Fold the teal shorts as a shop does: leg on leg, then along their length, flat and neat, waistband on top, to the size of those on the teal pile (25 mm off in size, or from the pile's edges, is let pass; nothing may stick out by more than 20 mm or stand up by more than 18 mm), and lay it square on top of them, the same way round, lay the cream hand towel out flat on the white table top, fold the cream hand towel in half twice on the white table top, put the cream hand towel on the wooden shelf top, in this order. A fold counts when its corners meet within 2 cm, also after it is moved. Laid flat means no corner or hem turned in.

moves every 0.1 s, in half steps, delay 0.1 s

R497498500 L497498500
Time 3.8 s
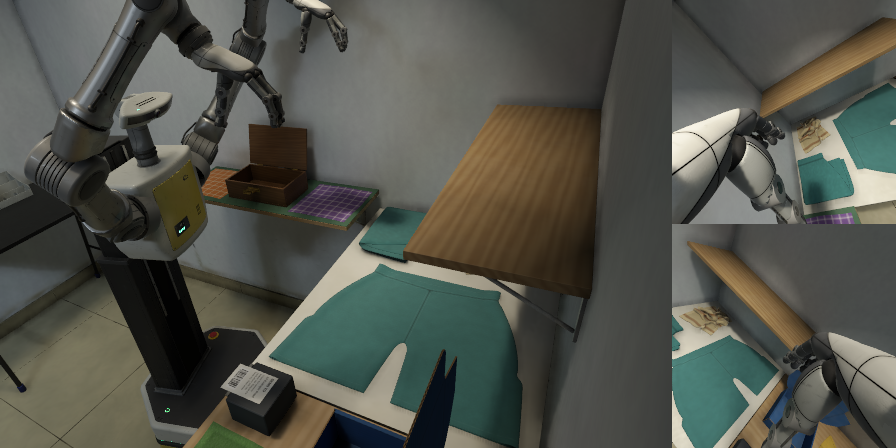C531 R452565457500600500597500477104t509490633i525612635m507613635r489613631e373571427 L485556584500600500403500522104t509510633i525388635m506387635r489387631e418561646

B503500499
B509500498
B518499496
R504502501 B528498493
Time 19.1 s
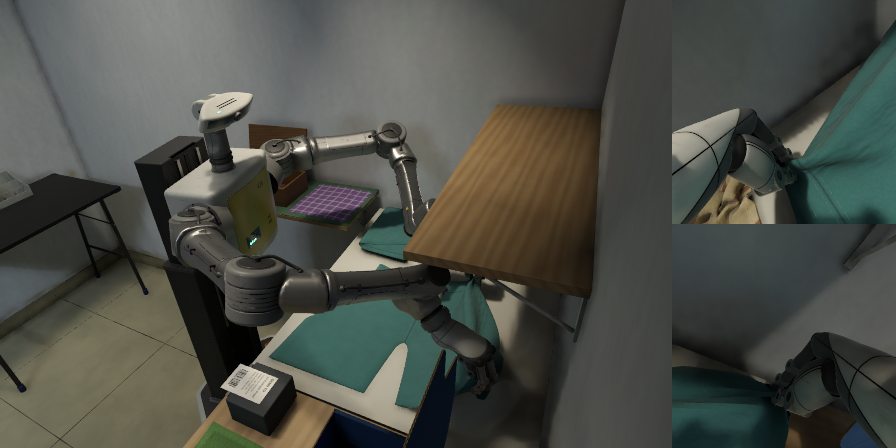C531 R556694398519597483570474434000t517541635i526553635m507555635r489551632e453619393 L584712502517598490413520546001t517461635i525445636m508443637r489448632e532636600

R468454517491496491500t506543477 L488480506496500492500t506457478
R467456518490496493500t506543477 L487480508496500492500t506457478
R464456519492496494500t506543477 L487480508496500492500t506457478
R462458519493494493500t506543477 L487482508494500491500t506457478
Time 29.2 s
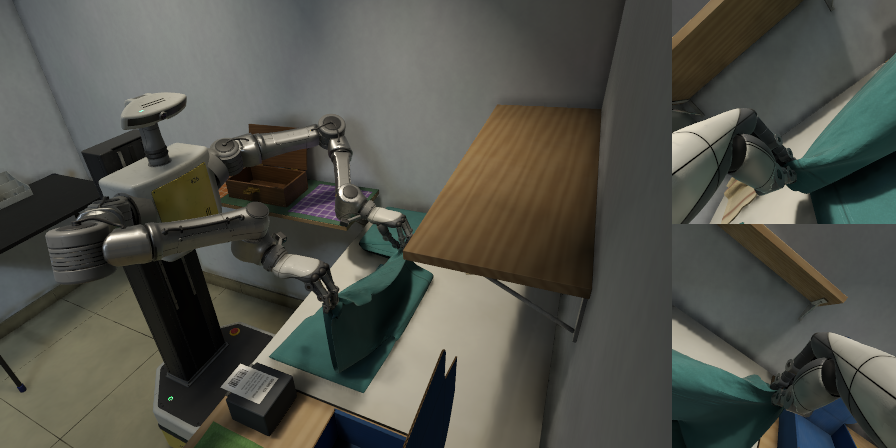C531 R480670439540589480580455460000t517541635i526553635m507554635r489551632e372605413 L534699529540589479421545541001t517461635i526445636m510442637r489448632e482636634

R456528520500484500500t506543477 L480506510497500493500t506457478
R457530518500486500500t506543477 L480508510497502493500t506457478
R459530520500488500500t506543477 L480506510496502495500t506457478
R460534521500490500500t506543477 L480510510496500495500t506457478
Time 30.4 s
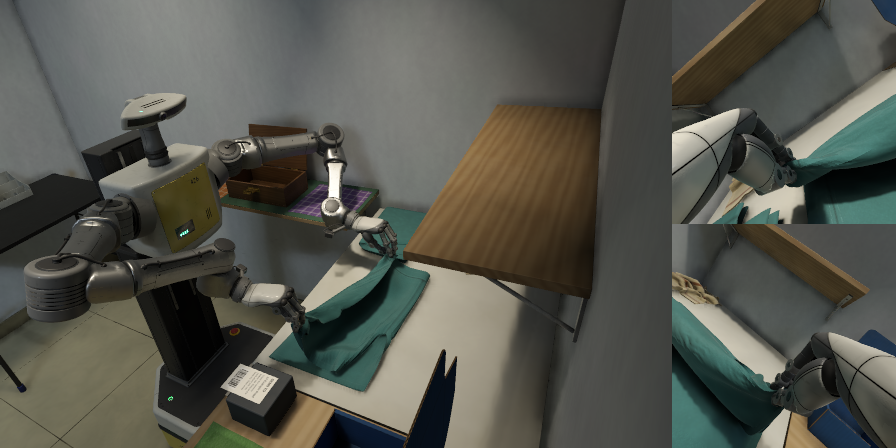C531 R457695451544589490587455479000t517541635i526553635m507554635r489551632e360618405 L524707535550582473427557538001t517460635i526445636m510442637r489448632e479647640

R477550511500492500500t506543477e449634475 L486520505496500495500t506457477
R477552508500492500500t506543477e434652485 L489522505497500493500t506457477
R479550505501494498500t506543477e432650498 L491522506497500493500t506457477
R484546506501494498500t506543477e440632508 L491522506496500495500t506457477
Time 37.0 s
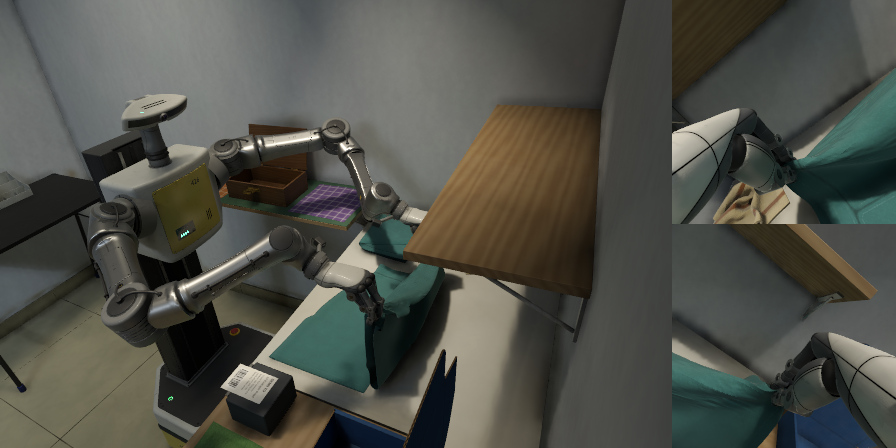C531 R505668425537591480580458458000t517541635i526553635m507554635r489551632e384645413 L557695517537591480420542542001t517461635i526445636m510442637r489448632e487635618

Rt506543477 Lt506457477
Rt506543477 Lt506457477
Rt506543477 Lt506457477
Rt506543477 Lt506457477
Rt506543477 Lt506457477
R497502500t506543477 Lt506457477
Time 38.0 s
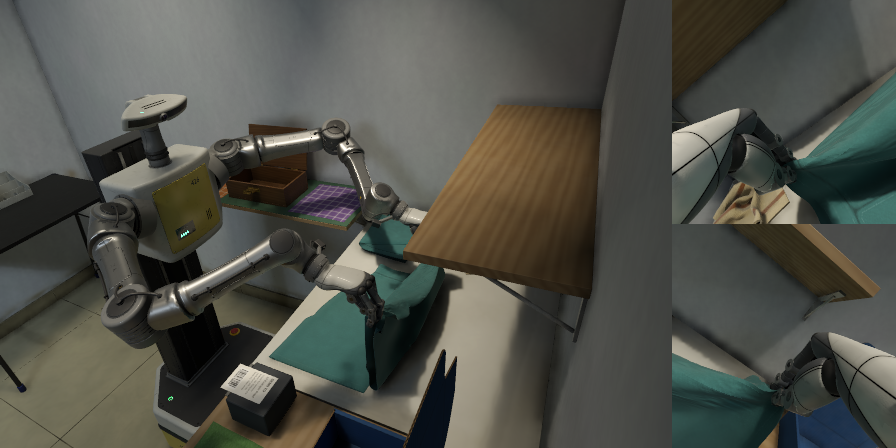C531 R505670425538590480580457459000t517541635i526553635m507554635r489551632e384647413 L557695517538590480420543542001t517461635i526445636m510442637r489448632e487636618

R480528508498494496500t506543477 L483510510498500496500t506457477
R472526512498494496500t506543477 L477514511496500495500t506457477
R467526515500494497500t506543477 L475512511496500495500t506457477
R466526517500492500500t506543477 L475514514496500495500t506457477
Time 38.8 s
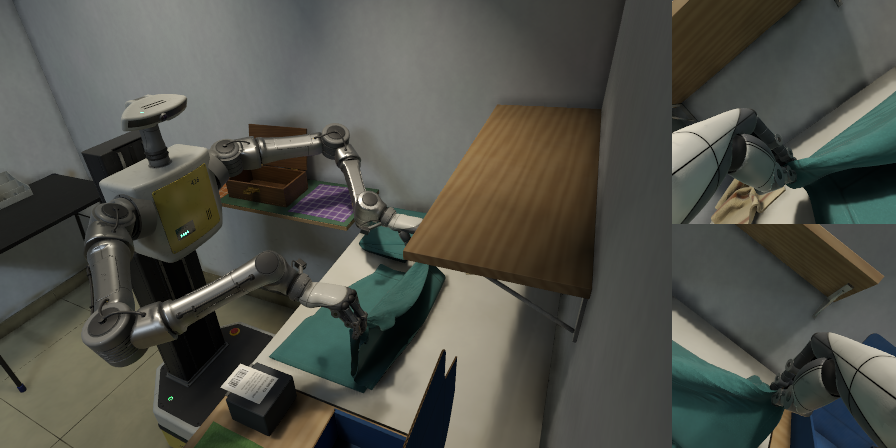C531 R495683430542589483583454467000t517541635i526553635m507554635r489551632e373654408 L550701521543587477423549541001t517460635i526445636m510442637r489448632e485643625

R467526518500494500500t506543477e478522496 L479512509498500496500t506457477e496514505
R466526517500494500500t506543477e476520495 L479514509498500496500t506457477e497516508
R467524515500494500500t506543477 L480510510498500496500t506457477
R467526515502494501500t506543477 L482510512498500496500t506457477
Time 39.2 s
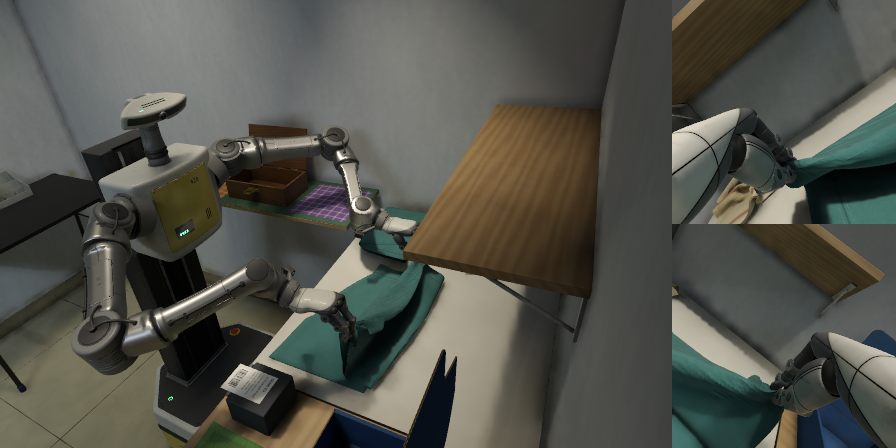C531 R488688433543589485584454471000t517541635i526553635m507554635r489551632e367657407 L546704522546585475425552540001t517460635i526445636m510442637r489448632e484645627

R468524517502494501500t506543477 L481508509498500496500t506457477
R469524515500496500500t506543477 L483510510t506457477
R472520515500496500500t506543477 L486508509500500497500t506457477
R479516512t506543477 L488504506t506457477
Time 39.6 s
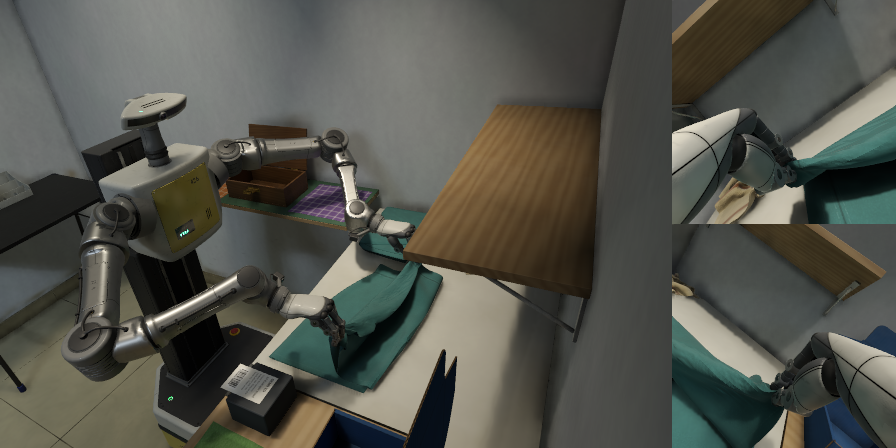C531 R482694437544589487585454474000t517541635i526553635m507554635r489551632e361660406 L543706524548584475426555539001t517460635i526445636m510442637r489448632e483648629

R484510508500498500500t506543477 L489504505498500499500t506457477
R489506505t506543477 Lt506457477
R493502503t506543477 Lt506457477
Rt506543477 L499496502t506457477
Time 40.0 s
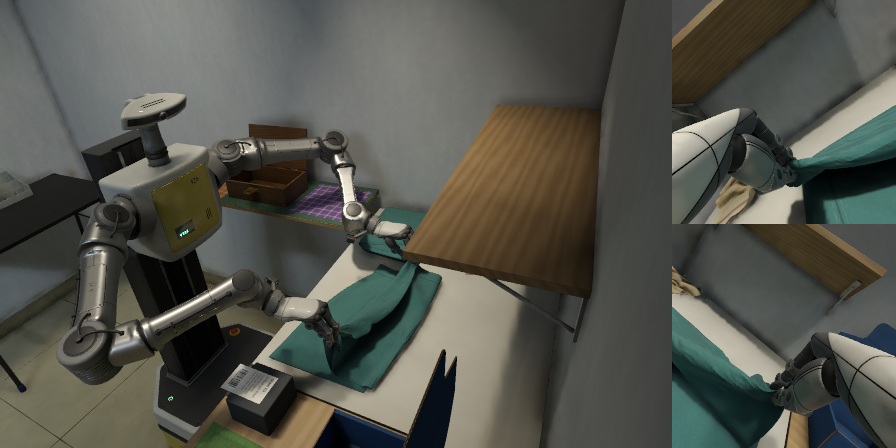C531 R478697439544589488585454475000t517541635i526553635m507554635r489551632e359662405 L541708525549583474426556538001t517460635i526445636m510442637r489448632e482649630

Rt506543477 Lt506457477
Rt506543477 Lt506457477
Rt506543477 Lt506457477
Rt506543477 Lt506457477
Rt506543477 Lt506457477
R496498502500498500500t506543477 L496498502t506457477
R492502504t506543477 L493500503t506457477
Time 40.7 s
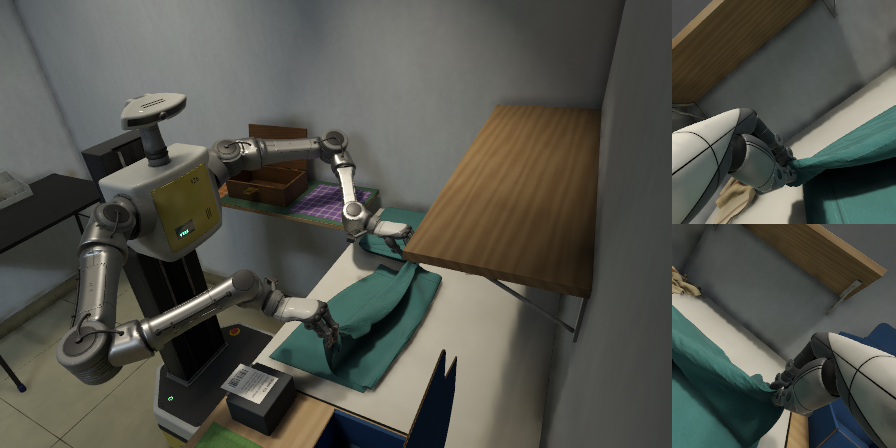C531 R478697439544589488586454475000t517541635i526553635m507554635r489551632e359662405 L541707525549583474426556538001t517460635i526445636m510442637r489448632e482649631

R484506508500498500500t506543477 L492502504500500497500t506457477
R477510511500498500500t506543477 L488502506t506457477
R472514512500496500500t506543477 L485504507500502497500t506457477
R469518515500496500500t506543477 L484506508498502496500t506457477
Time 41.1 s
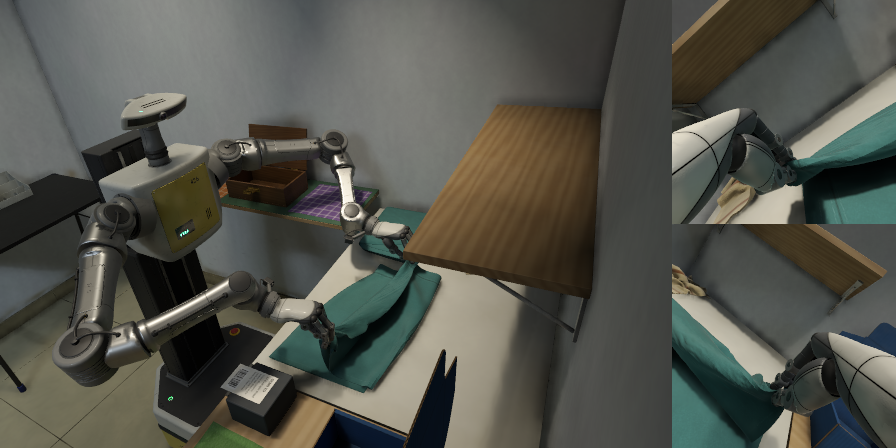C531 R475699440544589488586455477000t517541635i526553635m507554635r489551632e356662405 L539708526550582474427557538001t517460635i526445636m510442637r489448632e482650631

R468520517500496500500t506543477 L483510510t506457477e498508503
R467520515500494500500t506543477 L483510510497500498500t506457477
R467520515500494500500t506543477 L483508510498500496500t506457477
R468520517500496500500t506543477 L481510509t506457477
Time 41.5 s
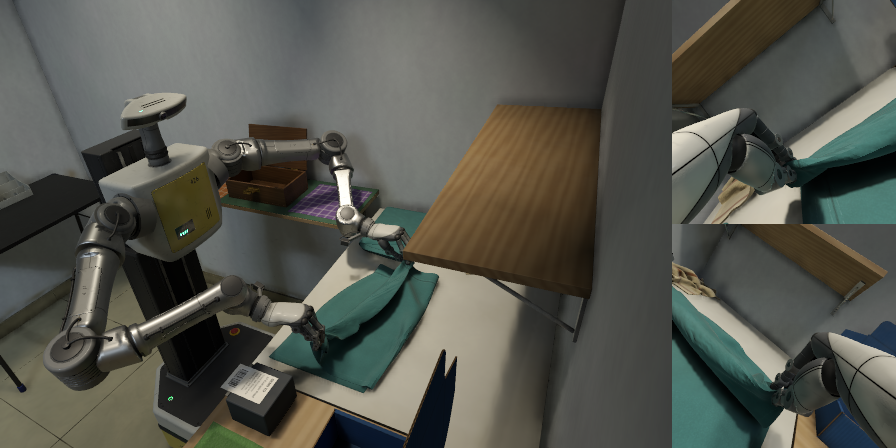C531 R468704443545589490587454480000t517541635i526553635m507554635r489551632e351664404 L536710528552581472429559538001t517460635i526445636m510442637r489448632e481652633

R468520517500496500500t506543477 L483510507498500496500t506457477
R468522517499494502500t506543477 L484510508t506457477
R469522515499494502500t506543477 L483512510498500496500t506457477
R469522515500494500500t506543477 L483512510498500496500t506457477
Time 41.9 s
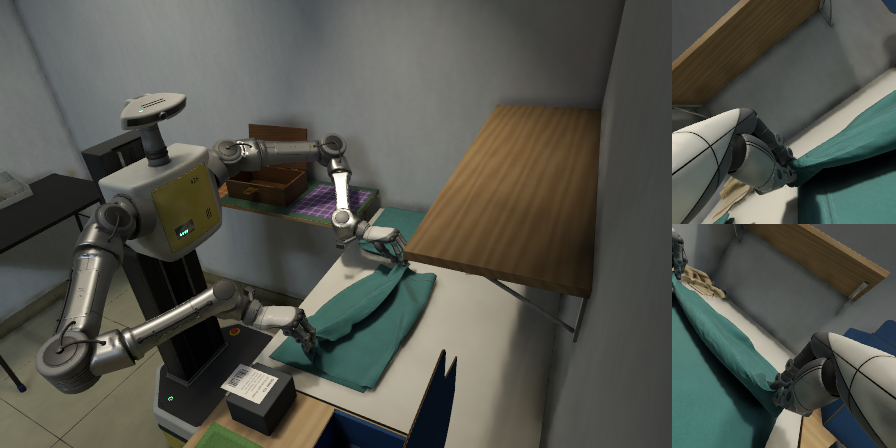C531 R462709447545589491588455484000t517541635i526553636m507554635r489551632e346666404 L533713530554579471430561537001t517460635i526445636m510442637r489448632e480655635

R469524515t506543477 L484512508496500495500t506457477
R469524515500496500500t506543477 L484514508497500493500t506457477
R472522515500496500500t506543477 L486514509499500494500t506457477e497512500
R476520512500496500500t506543477 L489514509498500496500t506457477e498508499
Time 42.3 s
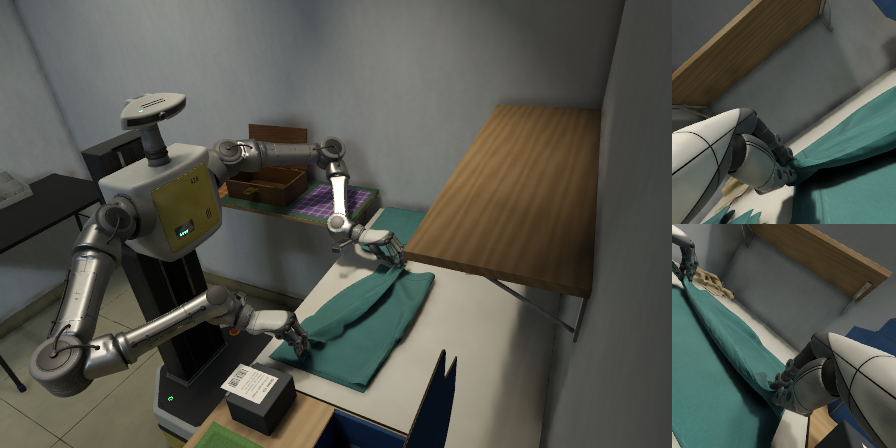C531 R456714450545589493588454486000t517541635i526553636m507554635r489551632e341669404 L530715531557576469433565536001t517460635i526445636m510442637r489448632e479658636

R482518512t506543477 L487522511498500499500t506457477
R487512511499498502500t506543477 L488528513500500500500t506457478
R505498506499500502500t506543477 L505504506499500502500t506457478
Rt506543477 Lt506457478
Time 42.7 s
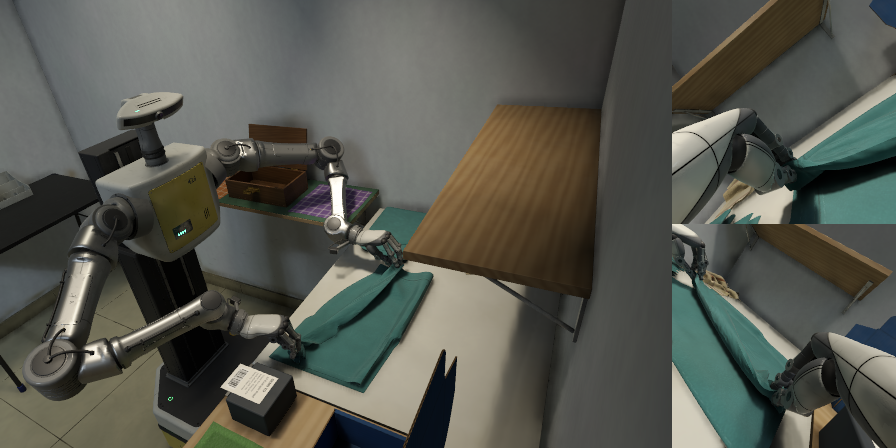C531 R452718451545589494588454487000t517541635i526554636m507554635r489551632e338671405 L528714530560574468435568535001t517460635i526445636m510442637r489448632e479659636

Rt506543477 L507506507500500503500t506457478m495518491
R504498505t506543477 Lt506457478
Rt506543477 L506506509502500501500t506457477
Rt506543477 L504502505500500500500t506457477
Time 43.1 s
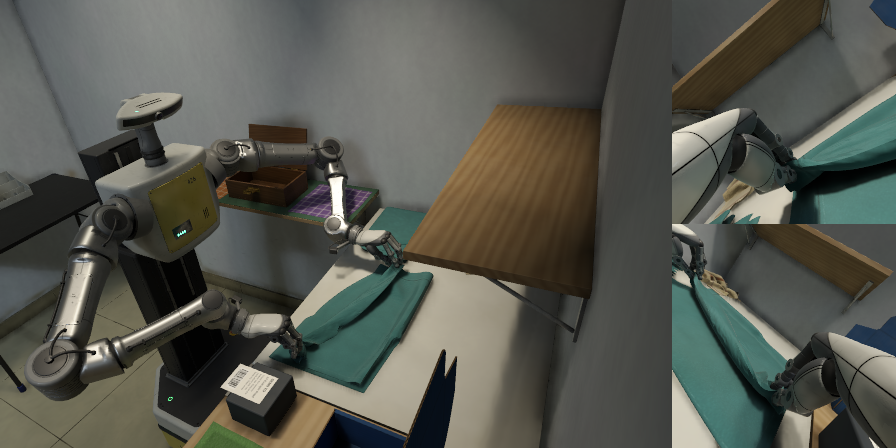C531 R453717451545589494588454487000t517541635i526554636m507554635r489551632e339671405 L528714530560573468435568535001t517460635i527445636m508442638r489448632e478659636

Rt506543477 Lt506457477
Rt506543477 Lt506457477
Rt506543477 L502500501500500500500t506457477
Rt506543477 L500494497t506457477
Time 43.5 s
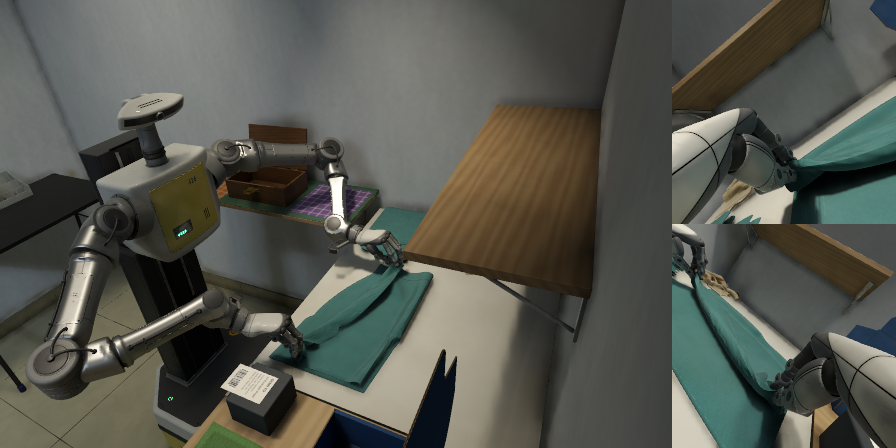C531 R453717451545589493588454487000t517541635i526553636m507554635r489551632e339671405 L528713530560573467435568535001t517460635i527445636m508442638r489448632e478659636

Rt506543477 L498490496t506457477
Rt506543477 L495486494t506457477
Rt506543477 L492484494t506457477
Rt506543477 Lt506457477
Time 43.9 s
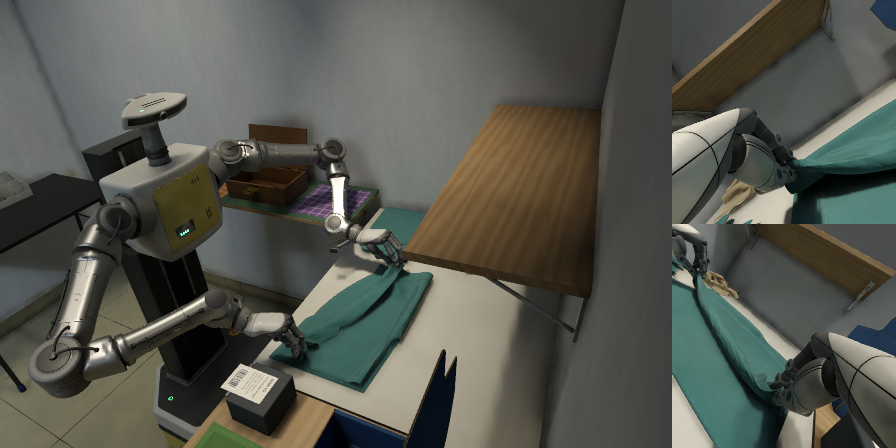C531 R454717452545589493588455487000t517541635i526553636m507554635r489551632e339671405 L528712529560573467435568535001t517460635i527445636m508442638r489448632e479659636

Rt506543477 Lt506457477
Rt506543477 Lt506457477
Rt506543477 L499498502t506457477
Rt506543477 L499496502502500501500t506457477
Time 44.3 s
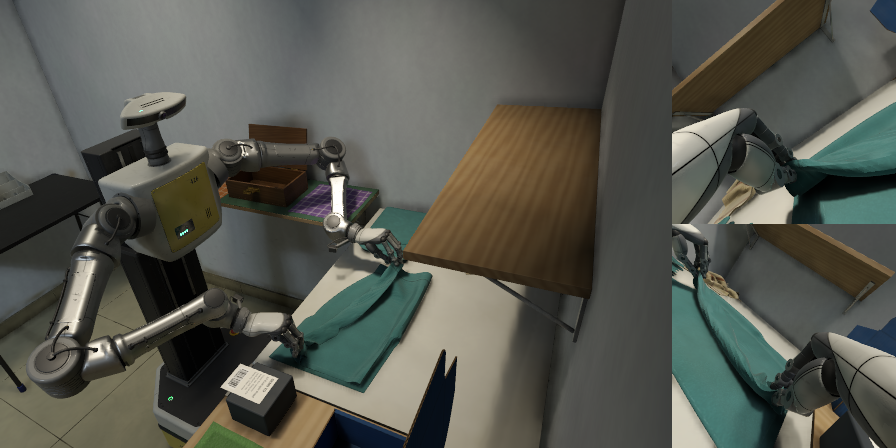C531 R453717452545589493588455487000t517541635i526553636m507554635r489551632e339671405 L528711528560573467435568535001t517460635i527445636m508442638r489448632e479658635

Rt506543477 L499496502502500504500t506457477
R497500500500502503500t506543477 L500500503504500508500t506457477
R499502502501502506500t506543477 L504500505508498513500t506457477
R500502500501502506500t506543477 L503500507510498517500t506457477
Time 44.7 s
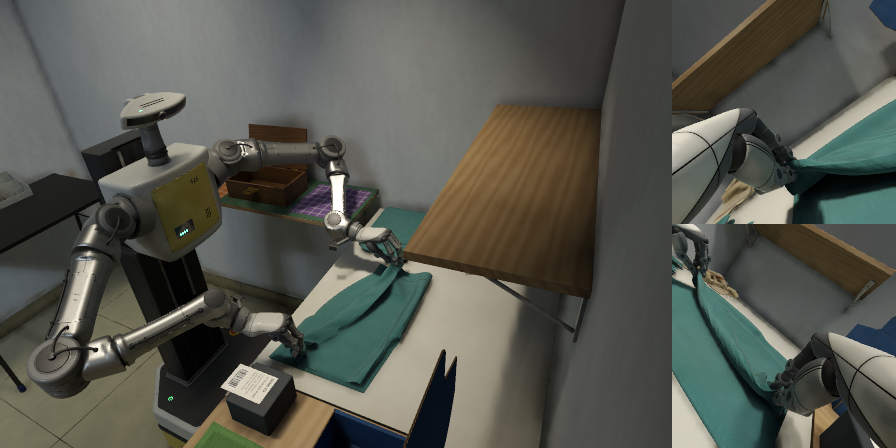C531 R453717452544590493589456486000t517541635i526553636m507554635r489551632e339670405 L528711529556577469432564536001t517460635i527445636m508442638r489448632e479657635

R500502500501502508500t506543477 L501502506510500520500t506457477
R499504502501504508500t506543477 L503504507510500520500t506457477
R499504502501504508500t506543477 L505504506510498520500t506457477
R500504500502504511500t506543477 L505508506510498520500t506457477e509468487
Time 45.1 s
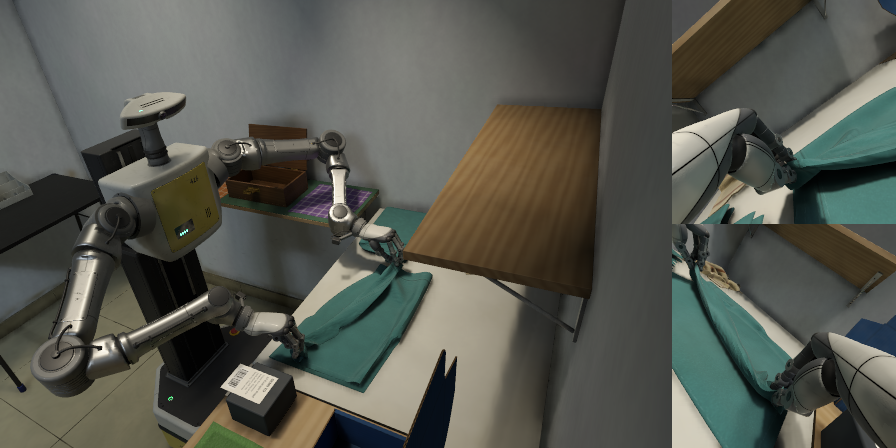C531 R453718452538592493591461484000t517541635i526553636m507554635r489551632e342670405 L528713530545586475424551540001t517460635i527445636m508442638r489448632e480652636

R500504500502502511500t506543477 L505508504513500519500t506457477e510470483
R500506500503502512500t506543477 L505512504513500519500t506457477e508476486
R501506498502504514500t506543477 L503516502512500521500t506457477e508480481
R501506498502504514500t506543477 L505520504510500520500t506457477e507484483
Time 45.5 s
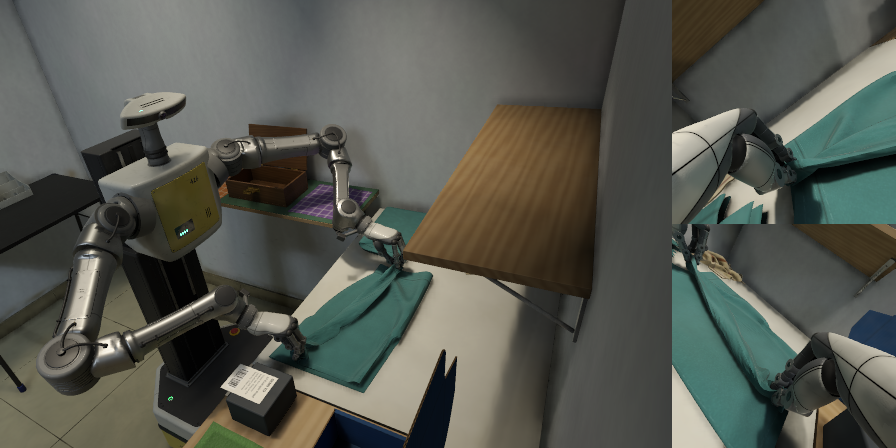C531 R453719452530595495593469481000t517541635i526554636m507554635r489551632e345668405 L529716531531593483417536544001t517461635i527445636m508442638r489448632e482646633

R502506501502502511500t506543477 L505520504510500517500t506457477e508488479
R500506500502502511500t506543477 L503516502508498513500t506457477e507488483
R500504500501502508500t506543477 L503510502506498509500t506457477
R500504500t506543477 L500508503504500505500t506457477
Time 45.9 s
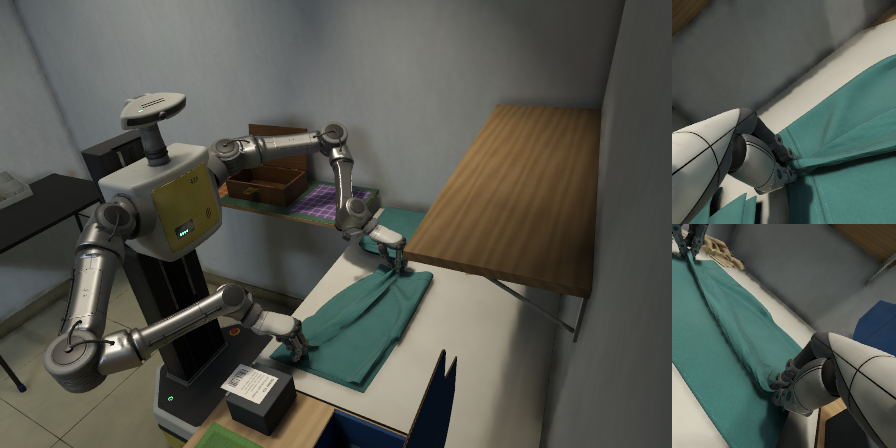C531 R454721452522598495595478479000t517541635i526554636m507554635r489551632e349667405 L529721531520597489414523545001t517461635i526445636m508442638r489448632e483643630

Rt506543477 L500500503t506457477
Rt506543477 Lt506457477
Rt506543477 Lt506457477
Rt506543477 Lt506457477
R498500499500500503500t505537481i493481490m499492495r500503500 L500500503500500503500t505463482i493520490m498513492r500497500
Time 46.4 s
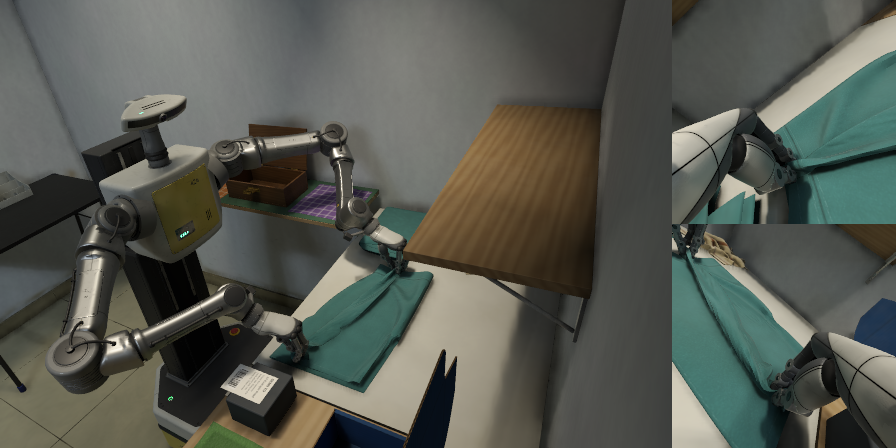C531 R454721452521598496595479478000t517541635i526554636m507554635r489551632e350667405 L530721531519598490414521546001t517461635i527445636m508442638r489448632e483642629

R497500500501500508500t501514493i498499498m499506499r500508500 L498500503503500507500t501485493i497502498m499498497r500492500
R497500500502500511500t498488499i500519501m499521501r500521501 L498500503506500509500t498510499i499484501m499485498r500481501
R497498500502500511500t497480500i498522500m499517500r500524501 L499500502507500510500t497518500i499479500m499481498r500479500
R497498500502500511500t496475501i498523499m500517500r500516500 L499498502506500509500t497521500i499479499m499483498
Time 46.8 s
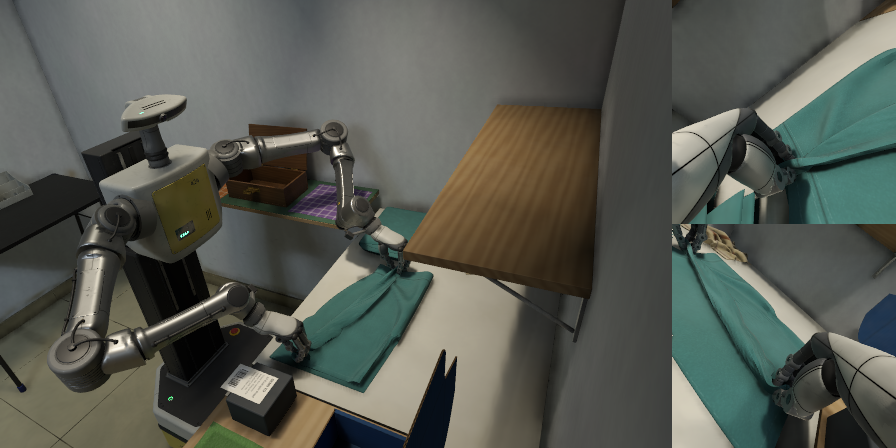C531 R453722451515599497596485478009t517540633i526563636m506567635r489565632e352666405 L529721532513599493413515546011t516462633i525437636m507433636r489435632e484640629

R497496500502500511500t498487500i498512499m500512500r500509499 L497496500506500509500t498513500m499491500r500490499
R496498502503500510500t499497500i500504500m500506501 L496496502506500509500t500503499i499495499r500494500
R496498502505500511500i500499500 L497496500506500509500t500499500m500500501
R499498502503500512500 L497498500505500511500i500501500
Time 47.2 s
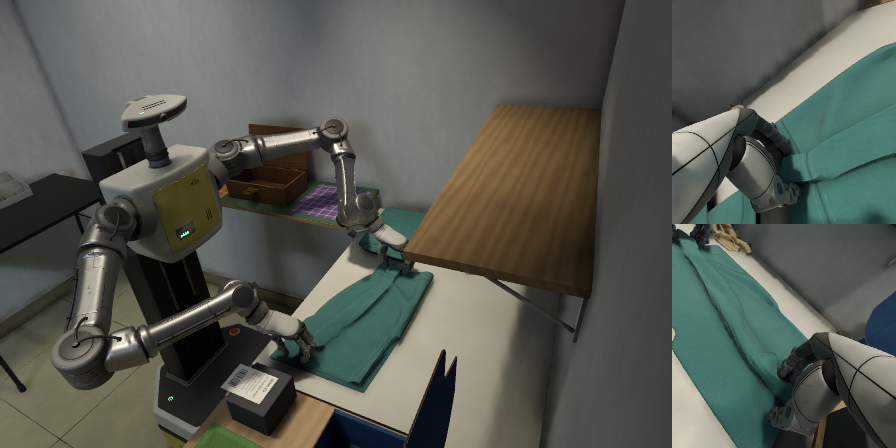C531 R452722452507600499597493478042t514522634i525580635m506580635r489578632e354664405 L529721532506600497412507547042t514479634i524421635m506420635r489421631e484637627

R499498502502500511500i500499500m500499500 L497498500505500511500
R497498500502500511500 L497498500506500509500
R497498500502500511500 L497498500506500509500
R497498500502500511500 L497496500506500509500
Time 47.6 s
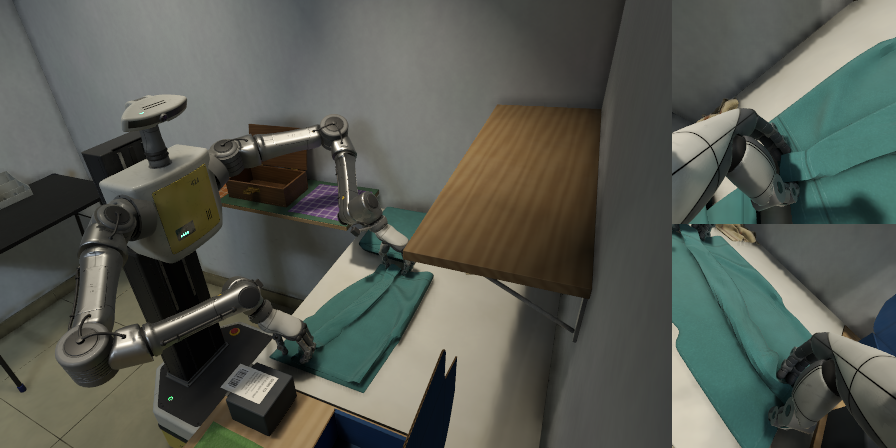C531 R452721452498600500597502478040t514522634i525579635m506579636r489579632e357663405 L528721532498600500412498547040t514478634i524421635m506421636r489421632e485634624

R496500502503500510500 L499498502506500509500
R497498500503500507500 L499498502504500508500
R497498500
hold
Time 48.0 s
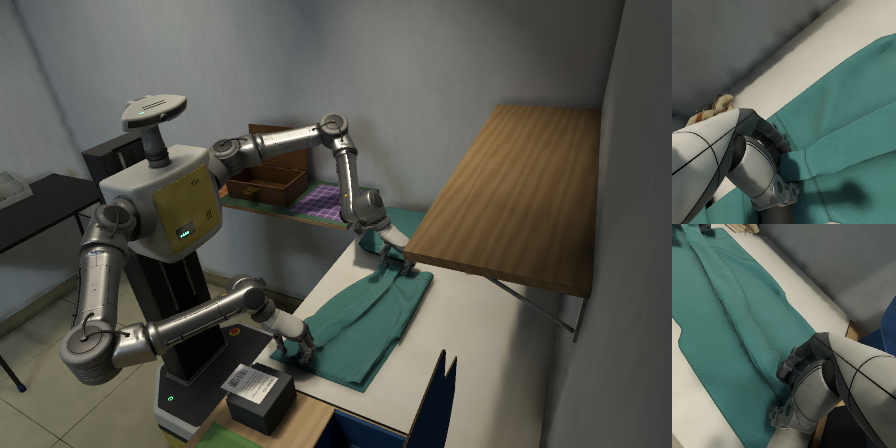C531 R452721452492600502597508478040t514523634i525579635m506579636r489579632e360662405 L528721533492600504412491547040t514478634i524421635m506421636r489421632e485631621

hold
Rm500499499
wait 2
R498500499
hold
R499500502
R499500502m500500501
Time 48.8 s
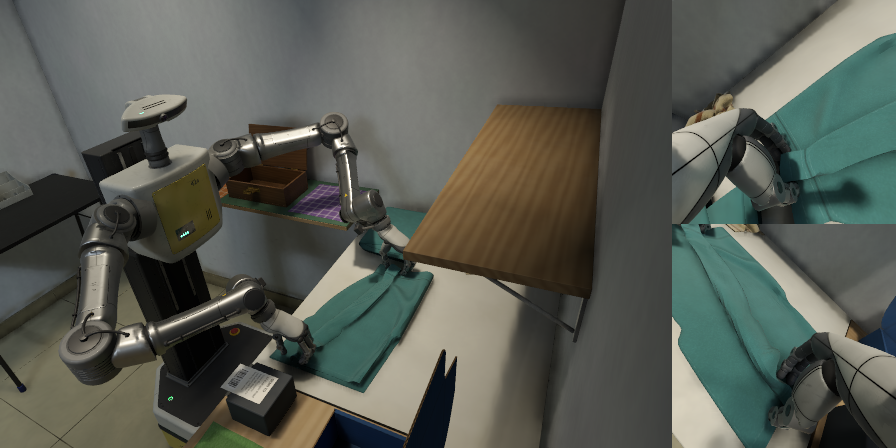C531 R451722452492600502597508478040t514523634i525579635m506578635r489579632e359661405 L528721533492600504412491547040t514478634i524421635m506421636r489421632e485631621

hold
Rt500498500i500502500m501502501r500502500 Lt500502500i500497500m500498500r500497500
R496498502500500503500t499495500i500506500m501507500r500506500 L494496501t499506500i500494500m500494500r500494500
R492498504t499492500i500509500m501512500r500509500 L492496501502500501500t499509500i500491500m500491500r500491500
R489498505500500503500t498490500i500512500m500516500r500511500 L489496505502500504500t498511500i500489500m500489500r500490500
R486496505501500506500t498490500i500513500m500516499r500510500 L486496505504500505500t498509500i500491500m500491500r500491500e500486493
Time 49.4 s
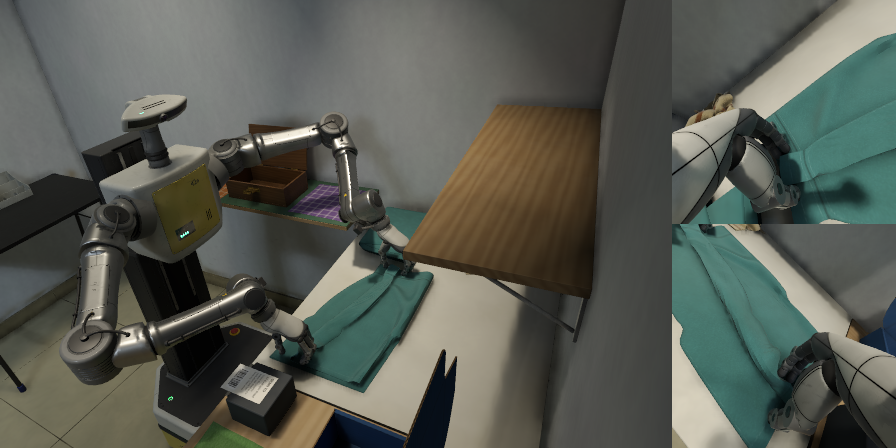C531 R451721452491600502597509478050t513518634i525584635m507585635r489584632e360661405 L527721533492600504412491547051t513483634i524416635m506415636r489415632e485631621

R484496506503500507500i500511500m499512499 L484496506504500505500
R483496507503500507500i500508499 L480496503504500505500
R481496509501500506500i500504499m500498500 L479496505502500504500
R481496509501500506500i500501499m500494500 L480496508502500504500
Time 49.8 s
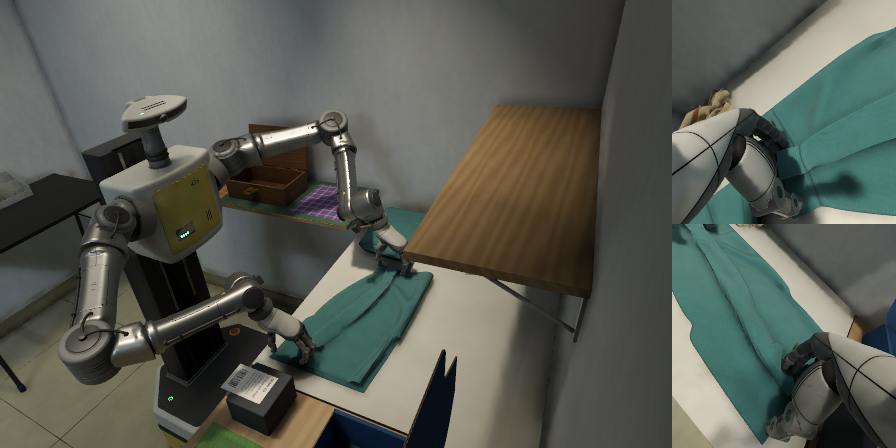C531 R448721453487599503597513478074t512509634i525598635m506601635r489594632e359661405 L524721534488599506412486546068t512491634i524407635m506407636r489406632e485628621

R480498510i500497501m500493501 L481496509502500504500
R480498510500500503500i500495501m500494501 L480496508502500504500
R480498508500500503500m500495501 L478496506
R480498508i500497500 L478498506
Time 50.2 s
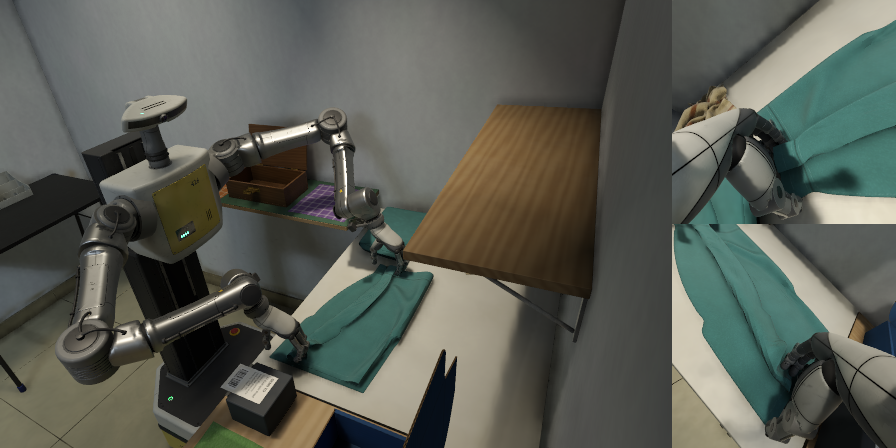C531 R444721455484599504596516478072t512508634i525597635m506595635r489594632e358660404 L520720535485599508413483546069t512491634i524407635m506407636r489406632e485627622

R481500509 L480500508
R481500509 L480498508
R480498510m500501500 L480498508
R480498510m500502500 L480498508
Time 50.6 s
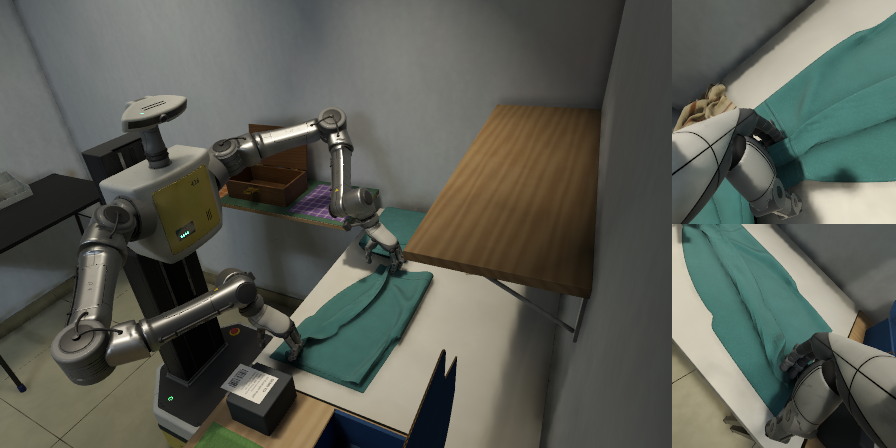C531 R440721456484599504596517478068t512508634i525594635m506592636r489594632e357660404 L516720536485599508413483546069t512491634i524407635m506406636r489406632e484627624

R480498510 L480498508
R481498509 L480498508
R481498509 L479498509e499496502
R480498508 L480500510
